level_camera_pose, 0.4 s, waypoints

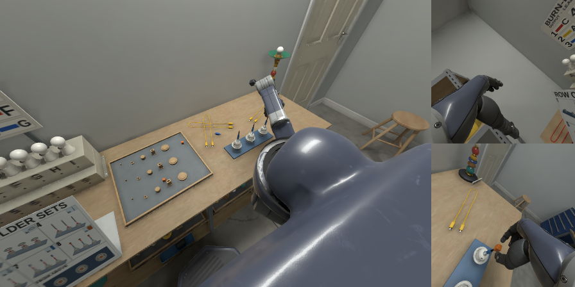R 299 531 681, 1 100 2, 83 -2 55, 13, tips 15 27 124, 15 67 126, 6 43 73, -10 40 66, -22 39 59. L -584 325 -123, -75 62 -24, 64 77 -2, 96, tips 15 12 123, 21 -106 124, 4 -106 125, -13 -107 122, -28 -104 102. Base. Head -43 49. Camera 718, 0 76 65, 100 0 0
R575633420501600502583498555013t500500500i500500500m500500500r500500500l500500500 L354581219425562476564577498096t500500500i500500500m500500500r500500500l500500500 B500500500 E500500

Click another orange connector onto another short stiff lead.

R559629418500600502573498568014 E499500
